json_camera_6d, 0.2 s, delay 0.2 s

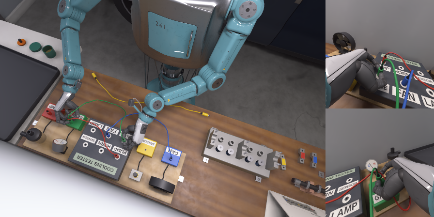R -400 62 899, 35 87 34, -87 44 -23, 3, tips 19 35 106, 21 60 108, 6 45 62. L -172 143 874, -78 41 47, -22 -89 40, 4, tips 18 -32 107, 19 -57 109, 7 -45 63. Base. Camera 927, 4 -40 -92
{"right": {"position": [-0.400, 0.062, 0.899], "rotation": [0.353, 0.214, -0.911, -0.866, 0.443, -0.231], "gripper": 0.003, "thumb": [0.019, 0.035, 0.106], "index": [0.021, 0.060, 0.108], "middle": [0.006, 0.045, 0.062]}, "left": {"position": [-0.172, 0.143, 0.874], "rotation": [-0.583, -0.204, -0.786, -0.224, -0.890, 0.397], "gripper": 0.004, "thumb": [0.018, -0.032, 0.107], "index": [0.019, -0.057, 0.109], "middle": [0.007, -0.045, 0.063]}, "base": [0.000, 0.000, 0.000]}

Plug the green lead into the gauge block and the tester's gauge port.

{"right": {"position": [-0.399, 0.068, 0.912], "rotation": [0.362, 0.213, -0.908, -0.866, 0.438, -0.242], "gripper": 0.000, "thumb": [0.020, 0.053, 0.096], "index": [0.022, 0.043, 0.098], "middle": [0.006, 0.045, 0.063]}, "left": {"position": [-0.173, 0.144, 0.879], "rotation": [-0.584, -0.204, -0.786, -0.224, -0.890, 0.398], "gripper": 0.000, "thumb": [0.019, -0.046, 0.098], "index": [0.023, -0.038, 0.095], "middle": [0.007, -0.045, 0.063]}, "base": [0.000, 0.000, -0.001]}
